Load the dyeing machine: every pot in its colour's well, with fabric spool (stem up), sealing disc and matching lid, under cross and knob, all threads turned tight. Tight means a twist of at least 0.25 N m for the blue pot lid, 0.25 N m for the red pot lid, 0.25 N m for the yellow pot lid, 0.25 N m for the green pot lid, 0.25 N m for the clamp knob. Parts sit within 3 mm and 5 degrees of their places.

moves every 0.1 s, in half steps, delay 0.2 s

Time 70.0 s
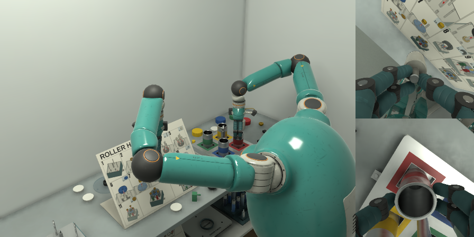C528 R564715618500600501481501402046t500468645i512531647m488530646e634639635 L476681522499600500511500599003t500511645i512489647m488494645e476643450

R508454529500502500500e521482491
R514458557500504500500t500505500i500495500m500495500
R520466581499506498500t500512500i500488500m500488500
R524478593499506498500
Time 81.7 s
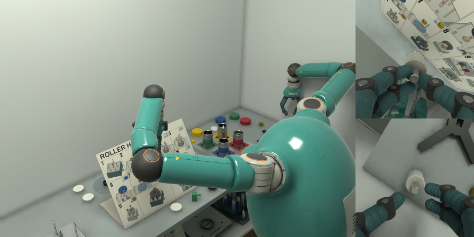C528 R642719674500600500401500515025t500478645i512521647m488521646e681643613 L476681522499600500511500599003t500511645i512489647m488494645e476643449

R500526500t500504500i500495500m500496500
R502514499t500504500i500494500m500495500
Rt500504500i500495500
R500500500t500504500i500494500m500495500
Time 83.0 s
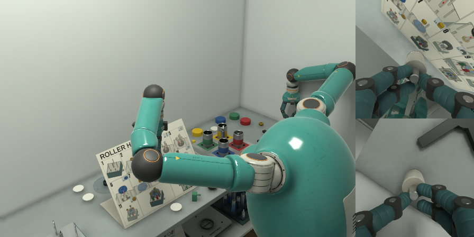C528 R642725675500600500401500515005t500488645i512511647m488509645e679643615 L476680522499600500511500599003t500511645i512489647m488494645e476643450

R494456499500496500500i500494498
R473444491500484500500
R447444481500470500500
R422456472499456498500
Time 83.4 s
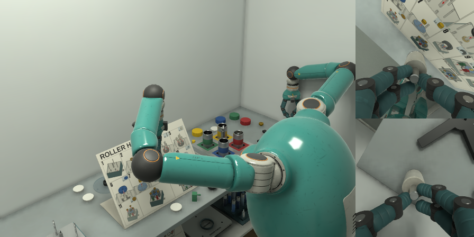C528 R641718675500600500401500513004t500488645i512511647m488508645e680642614 L476680522499600500511500599003t500511645i512489647m488494645e476643450

R406468464499446498500
R401474461499442498500
R401474461499442498500
R399472462497442500500
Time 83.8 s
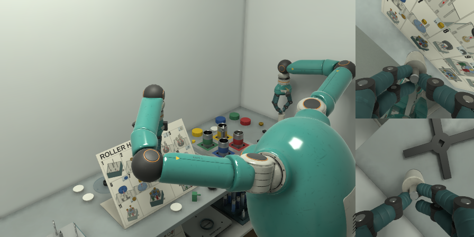C528 R623709668501600501402501478004t500488645i512510647m488508645e675641618 L476681522499600500511500599003t500511645i512489647m488494645e476643450

R401474461497442500500
R401474461497442500500
R399474462497440500500
R401474463497442500500e428482528
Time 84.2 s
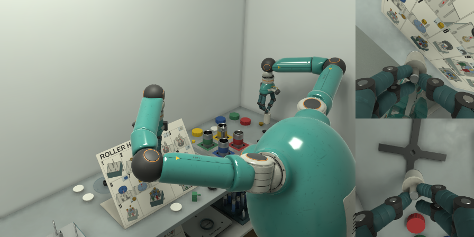C528 R602703659502600501421502438004t500488645i512510647m488508645e664640625 L476680522499600500511500599003t500511645i512489647m488494645e476643450

R402474462497442500500
R399472462497442500500
R401476461496442501500
R402474462496442501500
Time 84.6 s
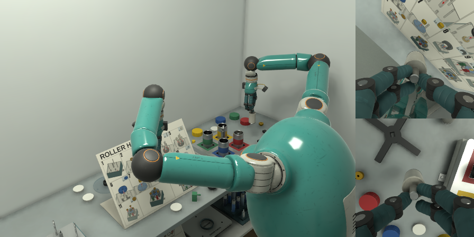C528 R580697651503600501456502410004t500488645i512510647m488508645e647636631 L476680522499600500511500599003t500511645i512489647m488494645e476643450

R402474462497442500500
R402474462497444500500e403484502
R406476464497446500500e408484496
R428480472498458501500
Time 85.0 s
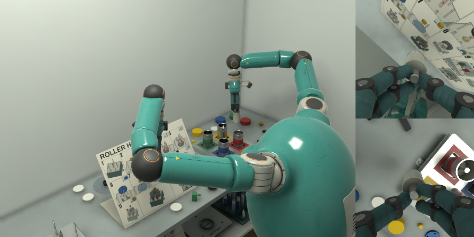C528 R558692642504600500499500400004t500488645i512510647m488508645e626633633 L476680522499600500511500599003t500511645i512489647m488494645e476643450

R454488483498474501500
R478492492500488500500
R495498496500496500500
R500500500
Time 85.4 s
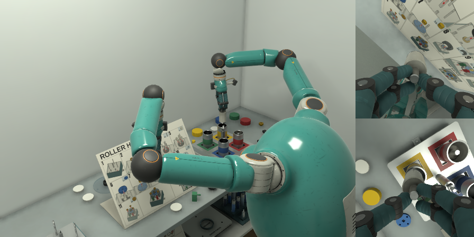C528 R544688637505600500526499403004t500488645i512510647m488508645e615632632 L476680522499600500511500599003t500511645i512489647m488494645e476643450

hold
R501502502
R506510498500500503500
R510520497498500504500
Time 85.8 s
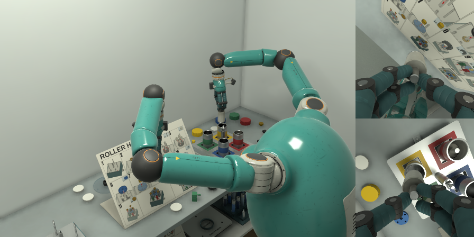C528 R544688637505600500527499404004t500488645i512510647m488508645e615632632 L476680522499600500511500599003t500511645i512489647m488494645e476643450

R510522497498500504500
R504520499
R502520499
R499524498
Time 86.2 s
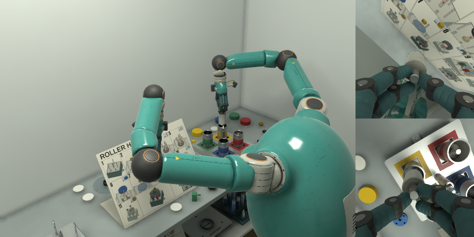C528 R545692636502600499527499404004t500488645i512510647m488508645e618634633 L476680522499600500511500599003t500511645i512489647m488494645e476643450

R500538500
R500550500
R500554500
R500552500
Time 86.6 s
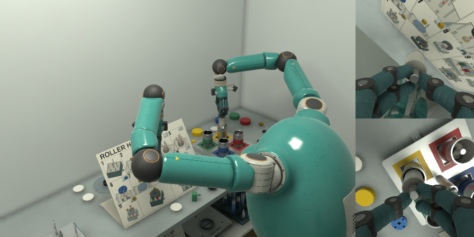C528 R545699636502600499527499404004t500488645i512510647m488508645e618637634 L476680522499600500511500599003t500511645i512489647m488494645e476643450

R500538500
R500524500
R500510500
R500504500
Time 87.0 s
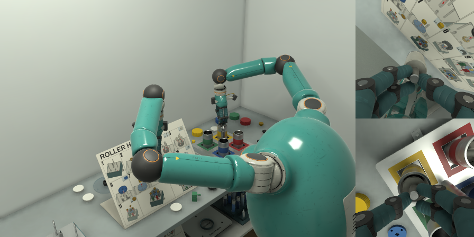C528 R545708637502600499527499404004t500488645i512510647m488508645e617640635 L476681522499600500511500599003t500511645i512489647m488494645e476643450

hold
hold
Rt500502499i500497499
Rt500501500i500499500
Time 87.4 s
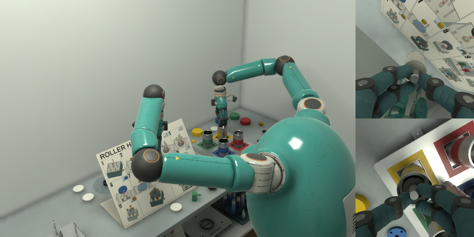C528 R545709637502600499527499404004t500488645i512510647m488508645e617640635 L476680522499600500511500599003t500511645i512489647m488494645e476643450

Rt500498500i500502500m500502500
Rt500497500i500503500m500503500
Rt500496500i500504499m500505500
Rt500492500i500509500m500509501
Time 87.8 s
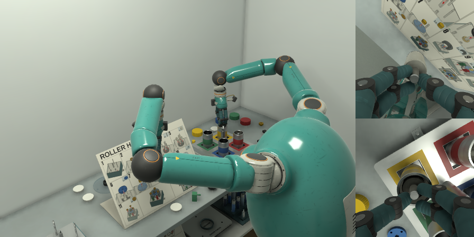C528 R545709637502600499527499404007t500487645i512512647m488509645e617640635 L476680522499600500511500599003t500511645i512489647m488494645e476643450

Rt500491500m500509501
R500500500t500490501i500506500m500508501
Rt500491501
Rt500494501
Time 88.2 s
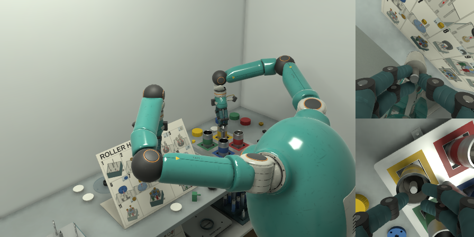C528 R545709636502600499527499404021t500481644i512519647m488517646e617640635 L476680522499600500511500599003t500511645i512489647m488494645e476643450

Rt500500501
R500498500t500503500
hold
hold
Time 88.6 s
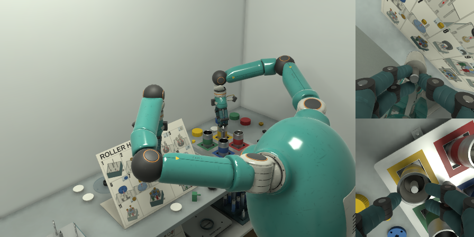C528 R545709637502600499527499404029t500475646i512521647m488520646e617640635 L476681522499600500511500599003t500511645i512489647m488494645e476643450

hold
R502482499500498500500t500501500
R507464492500488500500i500499500
R522458473498460501500t500501500e526478495
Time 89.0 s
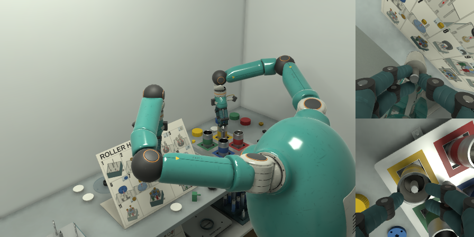C528 R545708636502600499527499404027t500477645i512521647m488521646e617639635 L476681522499600500511500599003t500511645i512489647m488494645e476643450

R538462455497430502500e542480495
R548464445497414502500e550486496
R550466444497410502500e549486495
R550468444497410502500
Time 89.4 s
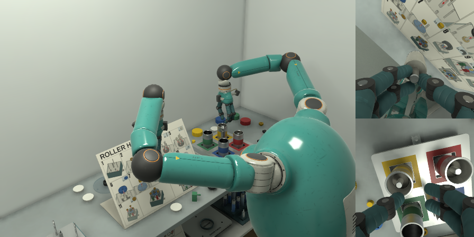C528 R552699628501600500567499426025t500478645i512520647m488521646e625636634 L476680522499600500511500599003t500511645i512489647m488494645e476643449

R545468447497414502500
R535476460498436501500
R523484474498458501500
R510492487497480500500
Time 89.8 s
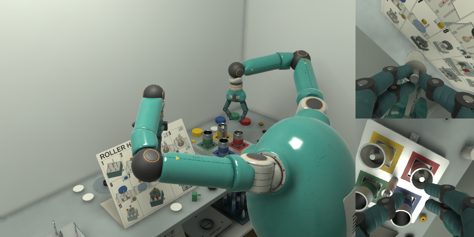C528 R562693617500600501597501476025t500478645i512520647m488521646e635634633 L476680522499600500511500599003t500511645i512489647m488494645e476643449

R502498496499494498500
hold
hold
hold
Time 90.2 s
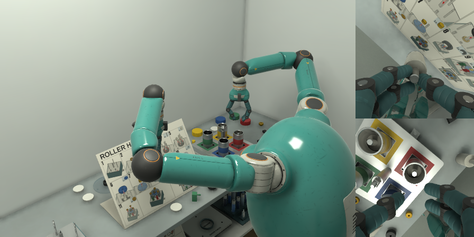C528 R563692615500600500599500486025t500478645i512520647m488521646e635634633 L476681522499600500511500599003t500511645i512489647m488494645e476643449

B500503500
B499508500
R499500498 B498515501
B497520501
B496525501
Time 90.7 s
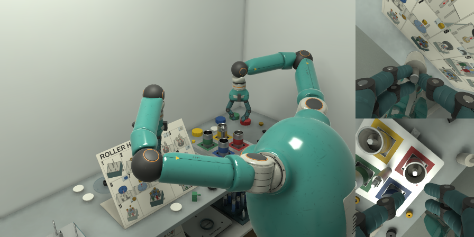C528 R562692614500600500599500486025t500478645i512520647m488521646e634634630 L475680520499600500511501599003t500511645i512489647m488494645e474643447

B496529500
B496532500
B495534501
B495535501
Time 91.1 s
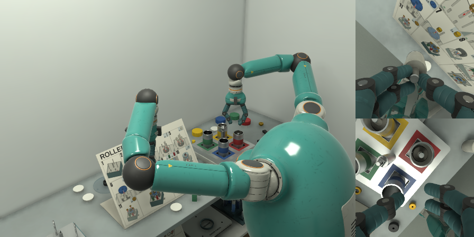C528 R556692603500600500599500486025t500478645i512520647m488521646e627634619 L469680510499600500511500599003t500511645i512489647m488494645e468643436

B495535501
B495534501
B495532501
B496529501
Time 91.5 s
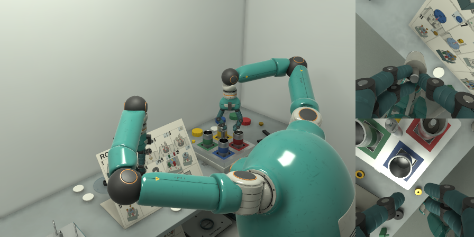C528 R548692590500600500599500486025t500478645i512520647m488521646e619634606 L461680496499600500511500599003t500511645i512489647m488494645e461643422

B496525500
B497520500
B498515500
B499509501
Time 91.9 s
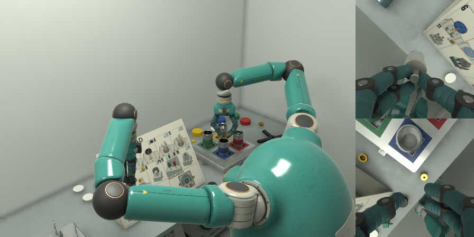C528 R542692579500600500599500486025t500478645i512520647m488521646e614634596 L455681485499600500511500599003t500511645i512489647m488494645e455643412

hold
hold
R505500504 L502496503500498500500
R520496513500502500500 L500484500500488500500
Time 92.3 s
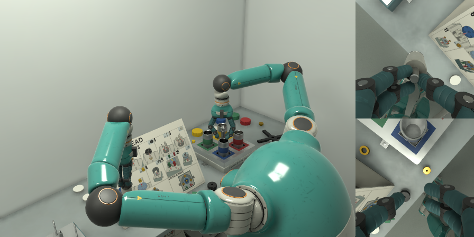C528 R540692576500600500599500486025t500478645i512520647m488521646e612634594 L453681482499600500510500599003t500511645i512489647m488494645e454643410

R540492522500506500500 L499464498500476500500e507474502
R564490537500510500500 L500436500500456500500e515448503
R583490550500514500500 L503412500500438500500e522432509
R595494556500516500500 L503402500500430500500e527426512
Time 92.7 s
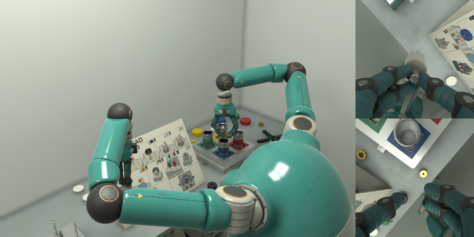C528 R546691580500600500599500483025t500478645i512520647m488521646e622634593 L453675482499600500497500600003t500511645i512489647m488494645e456637410

R595498556500514500500 L501404502500432500500e531426511
R593504555500514500500 L498426501500448500500e527440512
R593512555499516498500 L498452501500466500500e519460508
R590522555499516498500 L500478500500482500500e510480503
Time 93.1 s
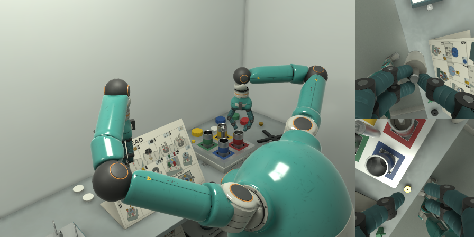C528 R567690592499600500596501473025t500478645i512520647m488521646e643638585 L454654482499600500450500586003t500511645i512489647m488494645e462622413

R588530553500514500500
R586544550502514499500
R582552548502514499500
R578560546500514500500e536514468
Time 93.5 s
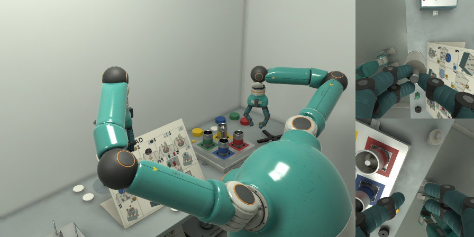C528 R586696604500600499592500462025t500478645i512520647m488521646e657640575 L454650482500600499440500580003t500511645i512489647m488494645e463619413

R570566539500512500500e526510475
R546562528503508500500e512502486
R525552513502506499500e504500495
R508530504
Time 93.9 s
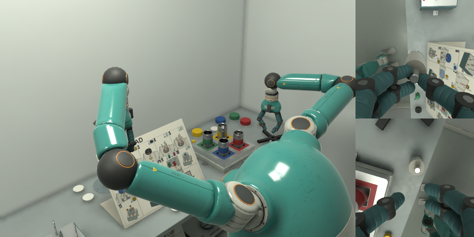C528 R602709613500600499588500453025t500478645i512520647m488521646e662642570 L454650482499600499440500580003t500511645i512489647m488494645e463620413

hold
R499500498 L500498500
hold
hold
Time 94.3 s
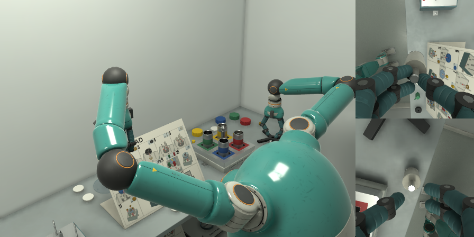C528 R604715614500600499588500452025t500478645i512520647m488521646e662642570 L453650482499600499440500580003t500511645i512489647m488494645e463620413

hold
hold
R498500501 L499500498
hold
hold
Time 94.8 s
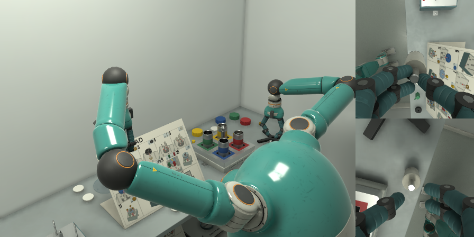C528 R604715614500600500588500452025t500478645i512520647m488521646e662642570 L453650482499600499440500580003t500511645i512489647m488494645e463620413

hold
R496512498
R494526495
R494534495
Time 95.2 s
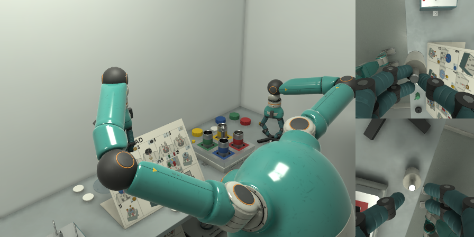C528 R604716614500600500588500452025t500478645i512520647m488521646e661642571 L453650482499600499440500580003t500511645i512489647m488494645e463620413

R495536496503500500500t500504500i500495500m500497501
R499532498t500505500m500496501
R502526499t500505500i500494500m500496500
R500514500t500505500i500494500m500494500
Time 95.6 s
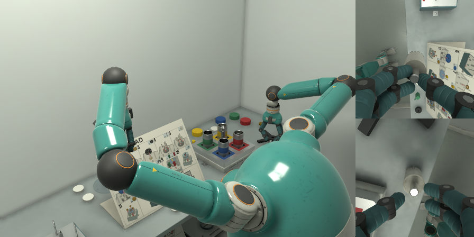C528 R602723613500600500588500452020t500481645i512517647m488519647e660641572 L453650482499600499440500580003t500511645i512489647m488494645e463620413

Rt500505500i500494500m500494500
Rt500505500
Rt500501500i500498500m500499500
Rt500504498i500496498m500497498
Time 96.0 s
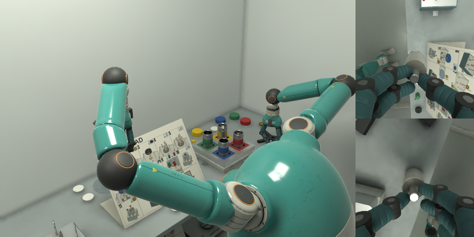C528 R602725613500600501588500452009t500486646i512511647m488513647e659641573 L453650482499600499440500580003t500511645i512489647m488494645e463620413

Rt500505498i500495498m500496498
Rt500506498i500494498
hold
Rt500504499
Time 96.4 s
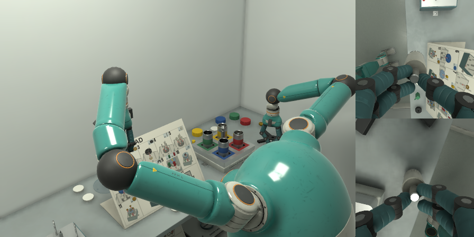C528 R602725613500600501588500452005t500488645i512511647m488510645e659641573 L453650482499600499440500580003t500511645i512489647m488494645e463620413

Rm500499500
R500496500i500494498
R500478500
R500456500500498500500
R498430501500492500500 L500500500
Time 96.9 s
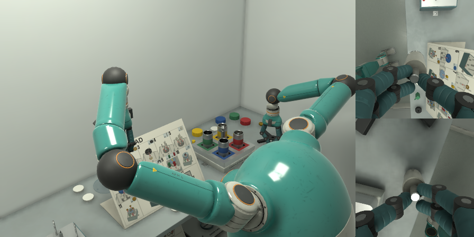C528 R602724613500600501588500452004t500489645i512511647m488508645e660641572 L453650482499600499440500580003t500511645i512489647m488494645e463620413

R498412501500484500500e513506487
R498400501500474500500e511508491
R496396501500468500500
R490402503500464500500
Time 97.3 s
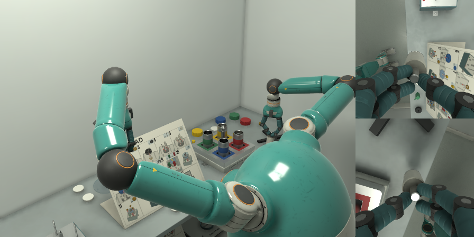C528 R602708613500600501591501459004t500489645i512511647m488508645e663642569 L453650482499600499440500580003t500511645i512489647m488494645e463620413

R478412504499462498500
R461430505499464498500
R444448505502464499500
R424466505502464499500
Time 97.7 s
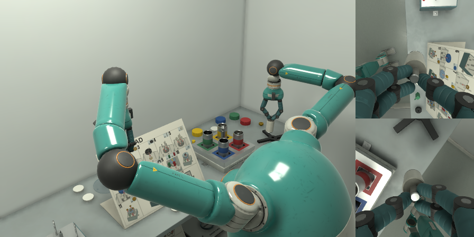C528 R599687614500600502599500485004t500489645i512511647m488508645e659641573 L453650482499600499440500580003t500511645i512489647m488494645e463620413

R409482506502464499500
R400494508499464498500
R395500507500464500500
R394502506502464499500
